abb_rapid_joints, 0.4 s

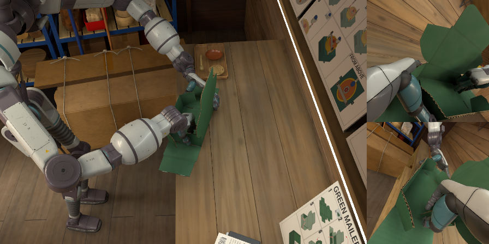R joints 58 39 -63 91 71 -52 -38, 706 -95 30, 19 -6 -98, 27 96 -1, 12, tips 20 31 152, 25 73 153, 9 54 80. L joints 77 44 -106 78 16 21 124, 725 100 35, -16 -86 -49, -98 18 0, 119, tips 21 32 141, 29 -148 142, 6 -148 143. Torso joints 558. Base. Camera 826 -1171 1278, -9 68 -73, 100 8 -5
T_ROB_R: MoveAbsJ [57.8,38.8,-62.9,90.7,70.6,-52.0,-37.7], vmax, fine, tool0;
T_ROB_R: g_MoveTo 12.2;
T_ROB_R: Set_thumb [19.7,31.0,152.2];
T_ROB_R: Set_index [24.5,72.7,153.2];
T_ROB_R: Set_middle [9.3,54.5,79.7];
T_ROB_L: MoveAbsJ [76.6,44.5,-106.2,78.0,15.7,21.0,124.4], vmax, fine, tool0;
T_ROB_L: g_MoveTo 119.0;
T_ROB_L: Set_thumb [20.9,31.6,141.2];
T_ROB_L: Set_index [29.5,-148.4,141.5];
T_ROB_L: Set_middle [5.7,-148.2,143.3];
Set_torso [557.9];
Set_base [0.0,0.0,0.0];

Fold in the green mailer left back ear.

T_ROB_R: MoveAbsJ [57.6,42.0,-61.5,97.6,71.3,-54.9,-31.5], vmax, fine, tool0;
T_ROB_R: g_MoveTo 41.2;
T_ROB_R: Set_thumb [21.6,13.5,153.0];
T_ROB_R: Set_index [20.9,96.1,154.5];
T_ROB_R: Set_middle [8.6,53.7,91.7];
T_ROB_L: MoveAbsJ [76.1,44.2,-106.0,77.5,15.8,21.2,124.3], vmax, fine, tool0;
T_ROB_L: Set_thumb [20.7,31.8,141.1];
T_ROB_L: Set_index [29.6,-145.7,143.0];
T_ROB_L: Set_middle [5.7,-148.4,143.3];
Set_base [0.1,0.0,0.0];
